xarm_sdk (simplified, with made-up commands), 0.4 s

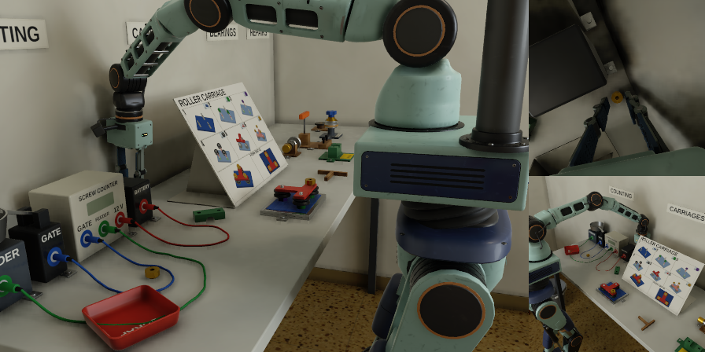R 705 -140 841, 9 -1 -100, 98 -16 9, 36. Base. Camera -19 826 1206, 34 -90 -28, -94 -35 -3
arm.set_servo_cartesian([704.9, -139.8, 841.2, 174.8, -0.5, 80.7])
arm.set_gripper_position(222)
base.move(0.0, 0.0, 0.0)

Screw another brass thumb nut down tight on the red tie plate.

arm.set_servo_cartesian([707.4, -138.6, 825.3, 175.1, -0.5, 81.3])
arm.set_gripper_position(80)
